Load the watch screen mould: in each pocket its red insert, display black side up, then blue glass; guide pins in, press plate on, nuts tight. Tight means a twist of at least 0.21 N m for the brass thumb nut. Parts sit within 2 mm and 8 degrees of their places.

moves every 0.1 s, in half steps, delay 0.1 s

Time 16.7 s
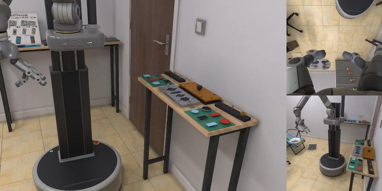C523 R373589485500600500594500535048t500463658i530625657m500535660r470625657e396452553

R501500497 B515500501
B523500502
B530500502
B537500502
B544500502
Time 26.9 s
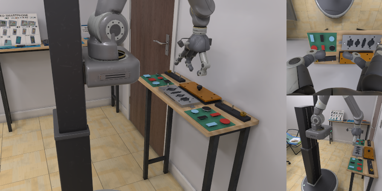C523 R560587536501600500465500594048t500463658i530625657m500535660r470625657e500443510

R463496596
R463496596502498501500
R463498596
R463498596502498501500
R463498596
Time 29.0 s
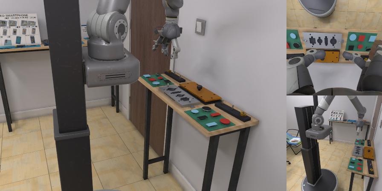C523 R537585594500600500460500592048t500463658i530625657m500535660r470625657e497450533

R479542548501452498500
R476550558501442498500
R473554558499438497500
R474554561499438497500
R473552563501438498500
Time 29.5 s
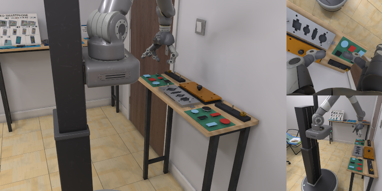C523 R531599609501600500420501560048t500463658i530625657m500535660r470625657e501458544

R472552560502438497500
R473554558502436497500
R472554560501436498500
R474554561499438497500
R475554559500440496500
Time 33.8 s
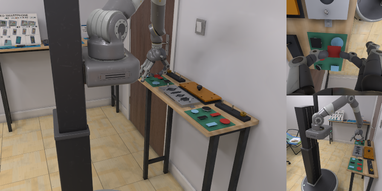C523 R526624625503600504408505462032t500471658i530602673m500526660r470603673e512481560

R551500403503500506500
R551500404503500506500i500498501r500496502
R551500404504498505500
R552500403504498505500
R551500404504500505500e541486425
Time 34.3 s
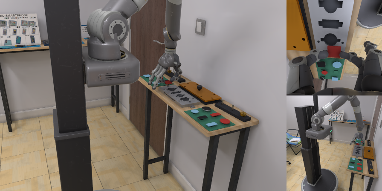C523 R540624598499600509408502461032t500471658i530598675m500526660r470596676e526473542

R552500403503500506500e540490424
R552500403503498506500e542496416
R552502405504498505500e542500411
R548512412502500504500e541510417
R539520425502500504500e536518433
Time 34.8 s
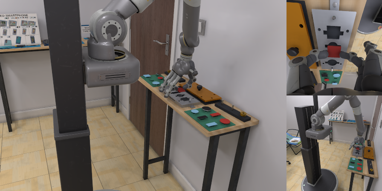C523 R554625571494599513408500460032t500471658i530598675m500526660r470595676e537471519

R522526457
R507526488
R499518502
R499510502
hold
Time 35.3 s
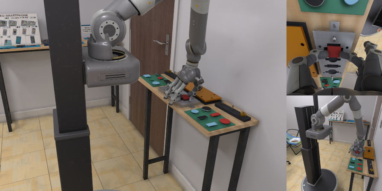C523 R558630564492599514408499460032t500471658i530598675m500526660r470595676e544475511

hold
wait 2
R500500500
hold
hold
R500504500502500497500
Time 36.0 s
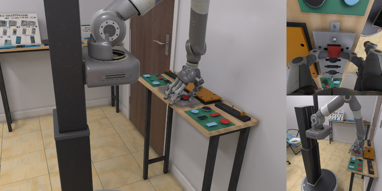C523 R558631563493599514408499460032t500471658i530598675m500526660r470595676e544476511

R500506500
R500506500501500498500
R500504500
R503502499
hold
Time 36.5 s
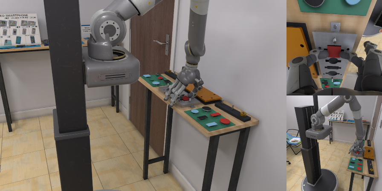C523 R558632564494599515408501460032t500471658i530598675m500526660r470595676e544476512

R502502497
R500500496
hold
hold
hold
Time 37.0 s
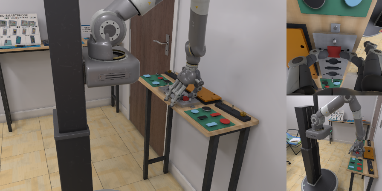C523 R559632563494599515408501460032t500471658i530598675m500526660r470595676e544476512

Rt500503499m500496499
R501498498t500499500m500499500
Rt500498500m500502500
R500494500t500497500m500503500
R498478503t500494500i500505497m500507500r500505497
R497464510t500493500i500515491m500508500r500517491
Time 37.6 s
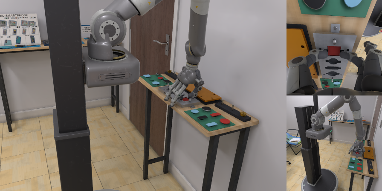C523 R559632563494599515408501460034t500470658i530598675m500527660r470595676e544475511

R488464537t500495500i500516490r500523486
R479474569497500498500i500516489
R473488591495500497500i500513490r500513490
R467496597494500499500i500510492r500509493
R469500593494500499500i500507494
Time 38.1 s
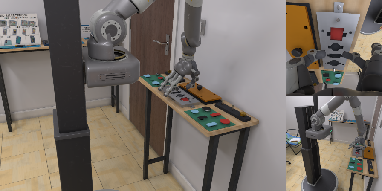C523 R555624576496599513408501460048t500464658i530617663m500535660r470618663e538471520

R471500594497500498500r500504497
R470500596497500498500
R468500595495500497500i500501499e467520573
R468500595495500497500r500501499e465524572
R468500595497500498500e468528567
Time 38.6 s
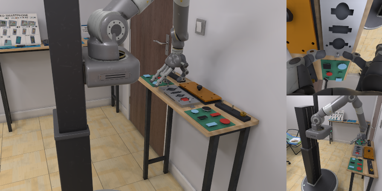C523 R546624603497600507408500460048t500463658i530624657m500535660r470623658e531477540

R471498594497500498500r500502498e468532563
R471498594495500497500e469538561
R470500596495500497500e468544560
R469502593497500498500
R472508585497500498500
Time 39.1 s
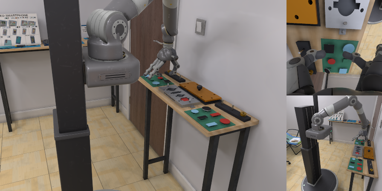C523 R538624629499600502408499461048t500463658i530624657m500535660r470623659e522487558

R476514574
R485518547499500497500
R496518519
R501514503
R501508498
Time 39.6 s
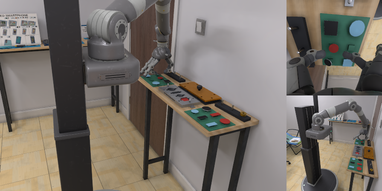C523 R532628646500600499408500461048t500463658i530624657m500535660r470623659e516499569

R501502498
R501500498
hold
R500500500
hold
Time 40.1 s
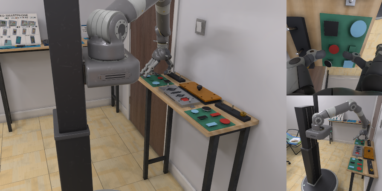C523 R533629645500600500408500461048t500463658i530624657m500535660r470623659e516500569

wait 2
R501512498500498500500m500499500r500502498
R501524498t500505499i500497503m500491497r500500499
R500524500t500503500i500501500m500497500r500502498
R500518500t500505498i500499501m500493497r500502498
R500508500502500501500t500501500i500501499m500501501r500503497
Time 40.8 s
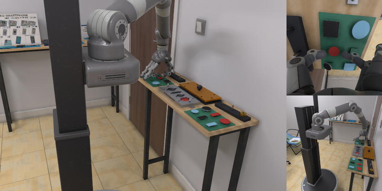C523 R533633645500600500408500460041t500466658i530624658m500530659r470620661e517502570

Ri500501499r500505496
Ri500504496
Rr500503497
Ri500503497r500504496
Ri500504496
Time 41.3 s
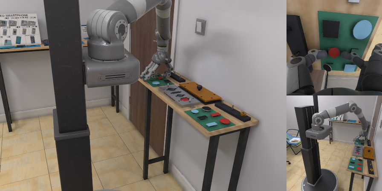C523 R533634645500600500408500460040t500467658i530622659m500530660r470622660e517503569

Rt500506500i500503497m500492500r500504496
Rm500490500
Rm500495500
Rt500503500i500503497m500495500
Rt500498500m500499500
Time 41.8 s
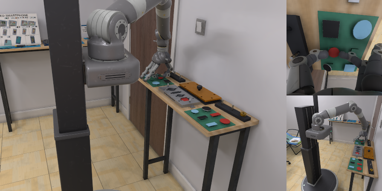C523 R533634645500600500408500460028t500472658i530621660m500523660r470620661e517503569

Rt500499499i500502498m500496498r500504497
Rt500501498i500499501m500494497r500500499
Rt500505498i500495504m500491497r500495504
R501496498i500493506r500492506
R500488500i500492506r500492506
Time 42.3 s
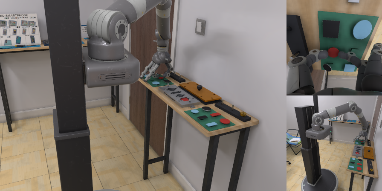C523 R533634645500600500408500460027t500471658i530619662m500521659r470619661e517503569

R499476497t500506498i500493505r500492506
R502464492i500495503r500492505
R510460471i500498501r500492505
R518464441502500501500r500493504
R525478417505500503500m500491496r500493504
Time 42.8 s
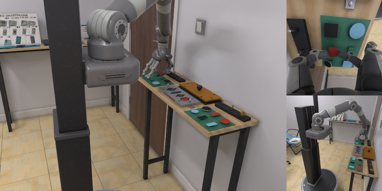C523 R533627643500600501408500460027t500471658i530605672m500521660r470607670e518496566

R528490408507500504500r500493503
R530498404504500505500
R528500403504500505500r500495502
R528500403505500503500r500496502
R530500404505500503500
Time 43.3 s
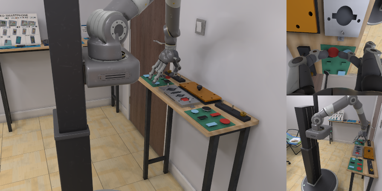C523 R541624618497600506408500460027t500471658i530603673m500521660r470598675e527482549

R529500406504500505500e528472435
R529500406504500505500
R530500404505500503500
R528500403505502503500
R526508411504502505500
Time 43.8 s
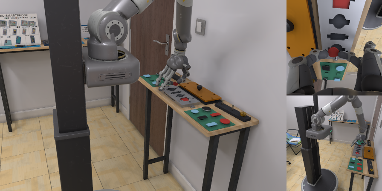C523 R549624591495599512409500460027t500471658i530603673m500521660r470595676e535474530

R523520423504500505500
R517526447
R504526477
R499520497
R498512503
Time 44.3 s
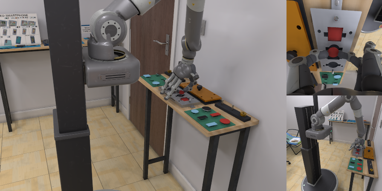C523 R554629574492599515408499460027t500471658i530603673m500521660r470595676e542476517

hold
R501502498
hold
hold
hold
hold
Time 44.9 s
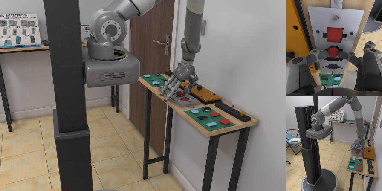C523 R554631574492599514408499460027t500471658i530603673m500521660r470595676e542477518

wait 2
R497504501503500499500
R496506500
R497506498502500501500
R500506500
R503504499
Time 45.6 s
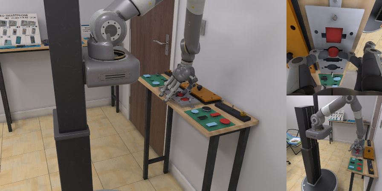C523 R553632574492598516408499460027t500471658i530603673m500521660r470595676e543477518

R502500497
hold
R502498497
R501500498
hold
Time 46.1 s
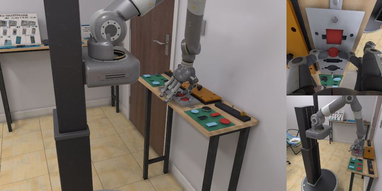C523 R554632574492598516408499460027t500471658i530603673m500521660r470595676e543478517

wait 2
R500498500t500503499i500503498m500495498
Rt500500499i500501500m500499500
R500496500t500498500m500502500
R501492498t500497500m500503500
R502476497t500495500i500502499m500506500r500502499
R507460488t500491503i500511492m500512500r500515492
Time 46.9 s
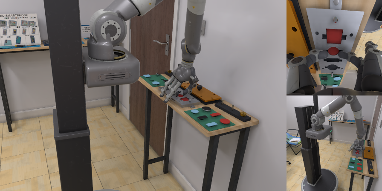C523 R554631574492598516408499460029t500470658i530603673m500522661r470595676e543477517

R527464458497500498500t500494500i500512492r500517491
R548478429493500496500i500516488r500520488
R559490414492500498500r500516489e502488457
R561498410492500498500i500507494r500513490e507498451
R561500410491500495500i500505496e511504444
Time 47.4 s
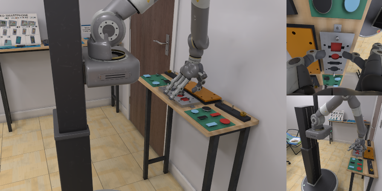C523 R563624560494599512408499460048t500463658i530619662m500534661r470616664e541471506

R559500409491502495500i500505496r500504496
R559500409490502497500e509506452
R560502412489500496500r500502498e510510450
R558506416491500495500i500502498r500503497e509512461
R553510424493500496500r500503497e508512474
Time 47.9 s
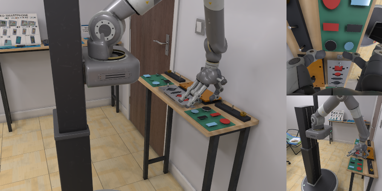C523 R580624535498600504408499460048t500463658i530623659m500534661r470621660e544473491

R532518452495500497500r500504496e511514488
R513524482
R503518495i500503497r500503497
R500508500
R500502500
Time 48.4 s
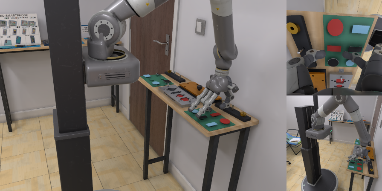C523 R588629523500600500408500460048t500463658i530623659m500534661r470621661e547477487

Rr500503497
R499502502r500503497
hold
Rr500503497
R500498500r500503497
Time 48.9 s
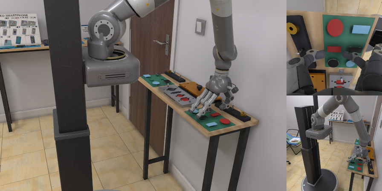C523 R587629523500600500408500460048t500463658i530622659m500534661r470618663e547477488

Rr500503497
Rr500504496
hold
Rr500506495
R500502500
R500512500
R500524500r500505496
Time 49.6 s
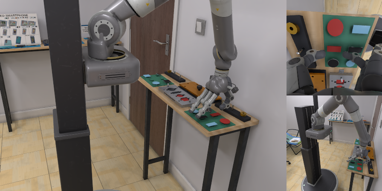C523 R588629523500600500408500460048t500463658i530622659m500534661r470617664e547477488

R500524500498500499500r500505496
R500518500r500505496
Rr500505496
hold
hold
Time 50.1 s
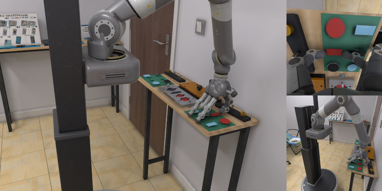C523 R588634523500600500408500460048t500463658i530622659m500534661r470623659e550480490

Rr500502498
hold
hold
Rt500505500i500502498m500496499r500502498
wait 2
Rt500505500m500495500
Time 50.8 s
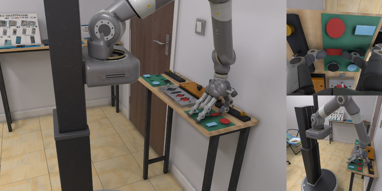C523 R588634523500600500408500460042t500466658i530622660m500531660r470622659e550480490

Rt500502500m500498500r500502498
Rt500503499i500501499m500496499r500500499
Rt500504498i500498502m500495498r500497502
Ri500496503r500496503
R500496500t500505498i500495504m500494498r500497502
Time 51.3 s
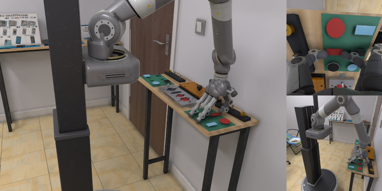C523 R588634523500600500408500460039t500468658i530620662m500530660r470617664e550480490

R500488500i500495504m500493497r500498501
R497474505t500505498i500492506m500492497r500499501
R491458511t500506498r500499500
R479456532503500502500
R461468563507500504500i500497502r500499501
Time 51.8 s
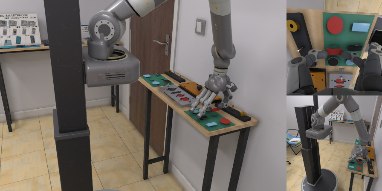C523 R586627525500600500408500460039t500468658i530610669m500531660r470609669e547476489

R449486581507500504500i500497502m500491497r500494504
R444496590507500504500r500492505
R443500592509500505500i500497502r500496502
R444500590509500505500r500499501
R445500588509500505500r500498501
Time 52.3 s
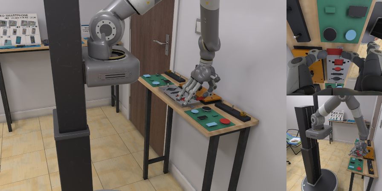C523 R572624549497600507408500460039t500468658i530607671m500531660r470603673e544473497

R443500592510500506500
R443500592510500506500r500501499
R444500590510498503500r500500499
R446506586510498503500r500499500
R450516579507500504500
